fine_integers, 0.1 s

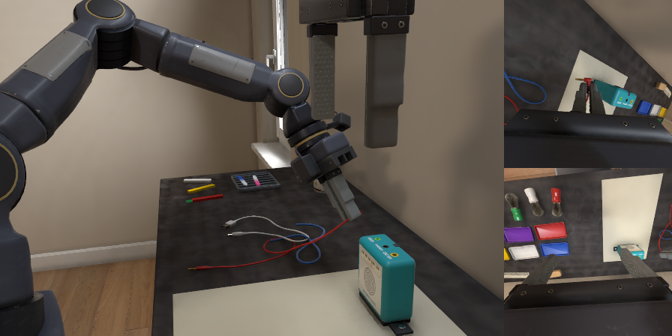R 445 8 316, 0 0 -100, 0 100 0, 110. L 572 313 101, 34 -43 -84, 28 -80 53, 5. Camera 310 -333 379, 16 95 -28, 98 -18 -5
44531,809,31566,16,-31389,21,11000,57202,31330,10086,25550,5015,3586,504

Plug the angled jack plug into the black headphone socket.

44556,781,31544,15,-31404,9,11000,57088,28956,12029,23819,5543,4348,24
